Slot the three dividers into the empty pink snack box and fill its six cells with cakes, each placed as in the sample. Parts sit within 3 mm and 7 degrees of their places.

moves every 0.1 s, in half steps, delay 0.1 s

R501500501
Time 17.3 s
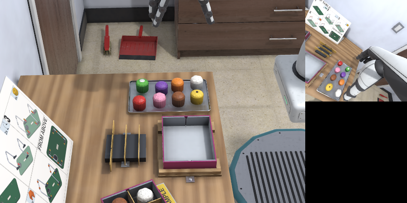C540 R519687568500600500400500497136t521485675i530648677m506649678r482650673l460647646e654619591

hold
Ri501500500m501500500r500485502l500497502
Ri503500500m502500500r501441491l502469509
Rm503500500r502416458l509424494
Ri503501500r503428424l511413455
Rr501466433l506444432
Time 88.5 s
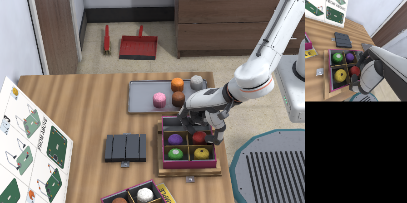C540 R531751506498600495422502562020t524537655i524594657m509563591r486560582l469558574e613626558

hold
hold
hold
Rt500502499i500498499
R501500501t500501500i500499500
Rt500499500i500501500
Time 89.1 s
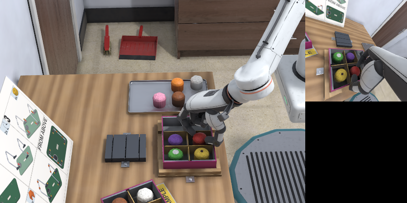C540 R531752506498600495422502562020t524537655i524594657m509563591r486560582l469558574e613626558

Rt500498500i500502500
Rt500497500i500503500
hold
R501498501t500497501
R501490501t499494501i499504499m500499504r500499503l500499502
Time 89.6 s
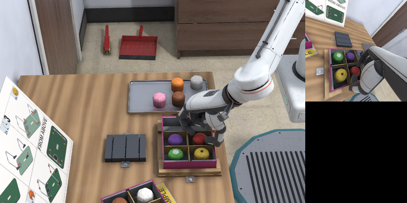C540 R531753506498600495422502562023t524536654i524597657m509563591r486560582l469558574e613627558

R501480504t498493501m500499508r500497505l501498505
R498468513t499497500m500500509r500496506
R492464529t500501499m500500509r500497505l500499502
R483468564501498501500m500500506r500498504l500500502
R475478600m500500504r500500503l500500502
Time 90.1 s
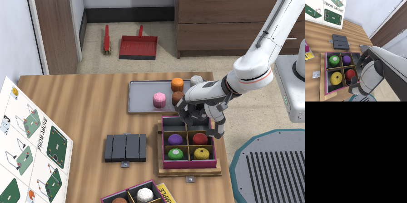C540 R530746511498600495421501562029t523531655i523601656m509562602r486556588l469556579e615625562

R469488619500498503500t500501500r500500503
R467494626r500501502l501500502
R467498629503498503500r500501502l501500502
R468502622r500501502l501500502
R473506604503498503500m500500501l500500503
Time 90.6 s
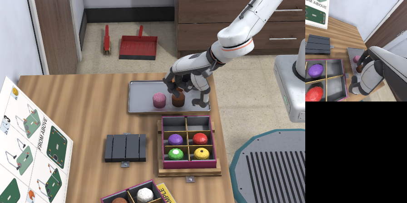C540 R521744543497600495420501560028t523532655i523601656m509562605r486556592l470556582e621620576

R480510578
R488516549504500504500l500499502
R495520527
hold
R500502503501500501500
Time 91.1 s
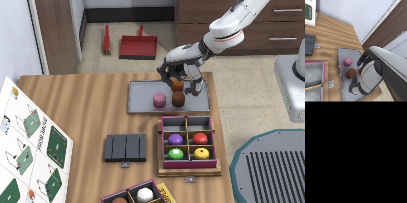C540 R517748558496600496419499559028t523532655i523601656m509562606r486557594l470555585e622619580

hold
hold
R500508500
R500516500
R501524501
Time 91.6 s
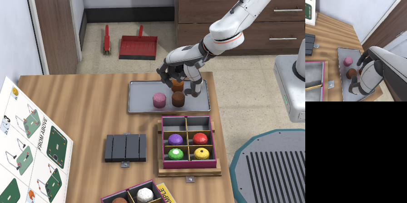C540 R516749558496600497419498559028t523532655i523601656m509562606r486557594l470555585e621620580

R501526501
R501522501
R501516501500500500500
hold
R501502501
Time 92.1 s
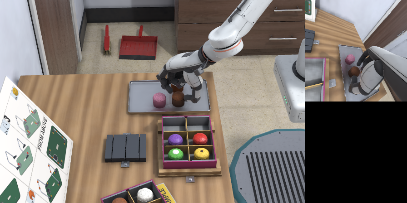C540 R517755558496600497419498559028t523532655i523601656m509562606r486557594l470555585e617621578

hold
hold
Rt501507500i501495500
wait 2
Rt500503500i500495500
hold
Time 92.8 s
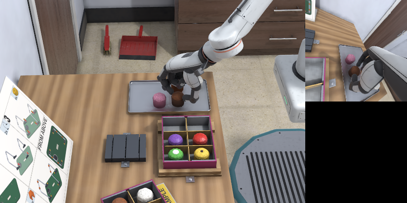C540 R517755558496600497419498559019t524538655i524596656m509562606r486557594l470555585e616621578

Rt500498500i500499500
Rt500500499i500498499m500500497r500501498l501501498
Rt500502498i500497498m500499495r500500496l501501496
R501496501t500504499i501496499r500500496
R501492501m500500495r500500496l501500496
R501488501m500500495r500500496l501501497
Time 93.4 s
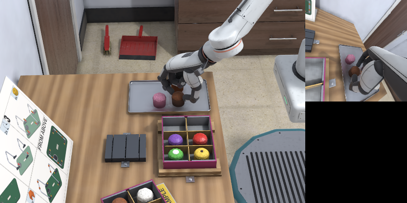C540 R517755558496600497419498559019t524537655i524595656m509561601r486557590l470556581e616621578

R501484501r500500496l500501497
R501476501m500500496r500501496l500501497
R500466500m500500496r499501496l500501497
R499454490
R498444474m500501497r499502498l500501497
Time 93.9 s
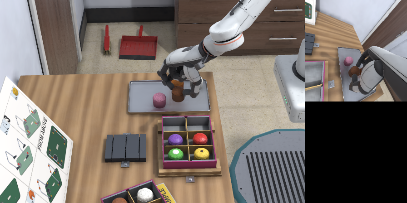C540 R516749558496600497419498559019t524538655i524595657m509562594r486558584l470558576e620620579

R494444443
R489458406503500500500
R487476386r500501499
R487492383501498501500
R491504402
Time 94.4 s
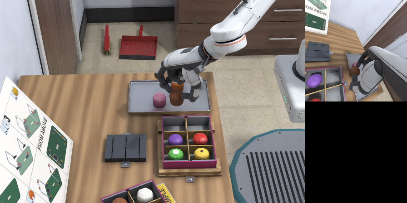C540 R514738536495600499419496559019t524538655i524595657m509563592r486559582l469559574e619621575

R493512425
R495516453499500501500
R498520477
R500516494
R500506500
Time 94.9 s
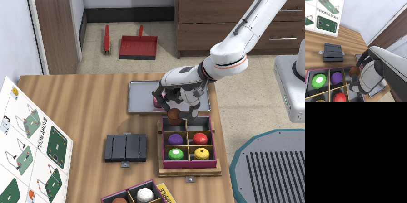C540 R512742521494600500419495559019t524538655i524595657m509563592r486560582l469559574e612625565

R501500501
hold
hold
R501504501
R501512501
R501522501
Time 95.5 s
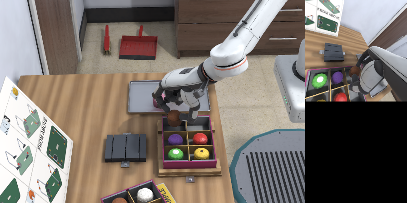C540 R512743521494600499419495558019t524538655i524595657m509563592r486560582l469559574e611625565

R503526503
R503526503
R501524501
R501520501
R501514501
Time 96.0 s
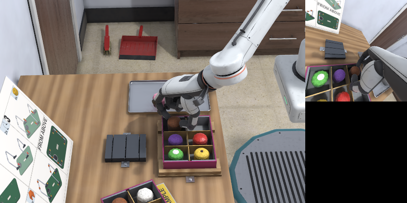C540 R512750521494600499419495558019t524538655i524595657m509563592r486560582l469559574e608627562

R501506501499500501500
hold
hold
Rt501503499
Rt500501500i500499500
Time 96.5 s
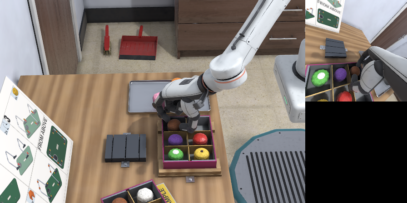C540 R513752521493600499419495558019t524538655i524595657m509563592r486560582l469559574e608627561

R501498501t500499500i500501500
hold
Rt500497500i500503500
Rt500498500m500499505r500499503l500498503
Rm500499508l501497504
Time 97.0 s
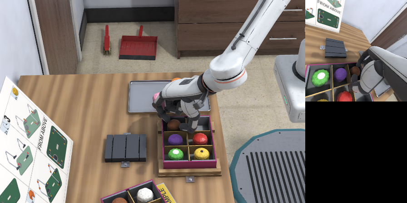C540 R513752521493600499419495558021t524536655i524596657m509563592r486560582l469559574e608627561

R501490501t499496500i499504499m500500509r500498509l501498508
R501480504500502500500t499495500m500500508
R504472510500510500500t499497500r500499506l500500505
R510468523500520500500m500500504r500500503
R521472555499532499500t500501500r500500503l500500502
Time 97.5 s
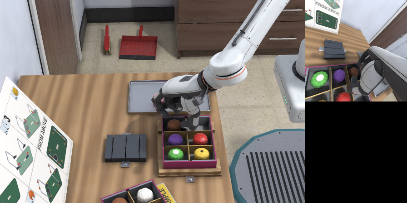C540 R513749522493600499421495561028t523531655i523601656m509562603r486557591l470556582e609626563

R531478586499542499500l501500502
R538486606499544499500
R541492615501544499500
R544496621501544499500
R542500619501546499500
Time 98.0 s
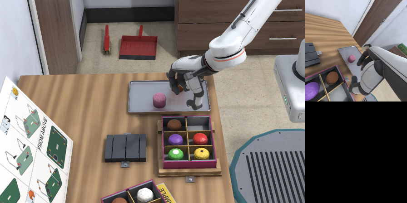C540 R521744544493600500448497585027t523532655i523601656m509562605r486557594l470556585e614622571

R542502619501546499500
R541506612501546499500
R535508593501544499500
R526512569503544497500
R515516543503540497500
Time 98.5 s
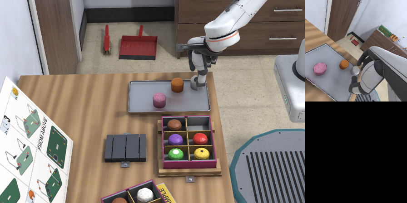C540 R531745573494600501487499599027t523532655i523601656m509562605r486557594l470556585e619620578

R506518521501532499500
R504514510501518499500
hold
hold
R500498500500500500500
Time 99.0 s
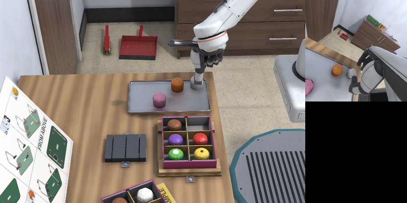C540 R533748580495600503510498599027t523532655i523601656m509562605r486557594l470556585e613622577

hold
R501506501
R501516501
R501524501
R501526501
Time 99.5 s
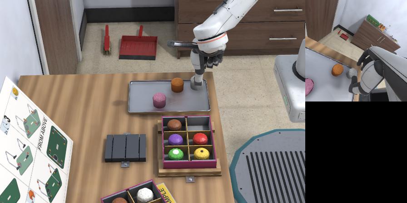C540 R533750579495600503510498599027t523532655i523601656m509562605r486557594l470556585e612622577

R501522501
R501516501
hold
hold
R501498501
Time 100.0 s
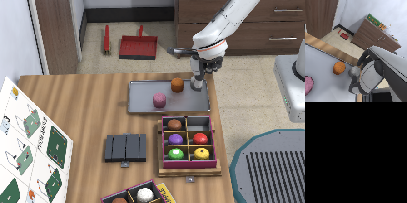C540 R533755579495600503510498599027t523532655i523601656m509562605r486557594l470556585e608623575

hold
Rt501505500i500497501
Rt501507500i500495501
R501500501
Ri501494500
Rt500502500i501494500
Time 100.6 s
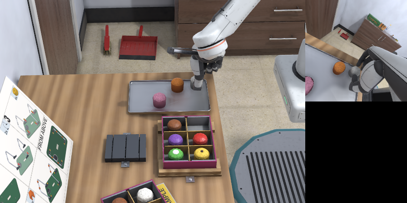C540 R533755579495600503510498599020t524538655i524597657m509562605r486557594l470556585e609623575

Rt499497499i500499499
Rt500500498i500498498m500500498r500500498l500500499
Rt500502498i500497498m500499495r500500496l500500496
Rt501504499i501495499r500500496l501500496
R501494501i501496499m500500495r500500496l501501496
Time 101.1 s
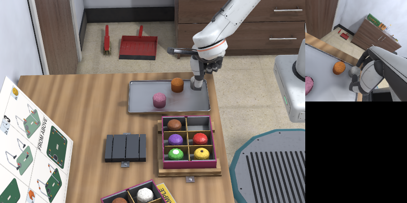C540 R533755579495600503510498599019t524537654i524594656m509562603r486557592l470556583e608623575

R501490501t500503500i500497500m500500495r500500496l501501496
R500486500i500497499r500501496
R500482500m500501498l500501498
R501476501
R501468501
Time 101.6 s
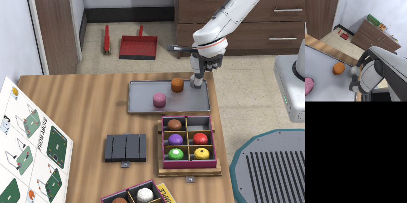C540 R533753579495600503510498599019t524537655i524594657m509561596r486558586l470557578e610623576

R500456489500504500500
R500448470500510500500
R497452435500522500500
R495462404500532500500
R494478385501534499500
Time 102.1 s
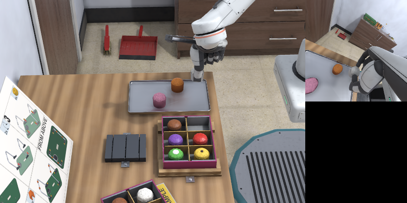C540 R533741572495600503518498598020t524537655i524594657m509562596r486558586l470558577e612622576

R496488381500534497500m500500499r499501499
R495496380499536499500t501504498i501496498m500500498r499501498l500500499
R496500381497536500500t501505498i501495498m500500497r499501497l500500498
R497504388497536500500r500501497
R497506399497536500500t500505499m500501498l501501498
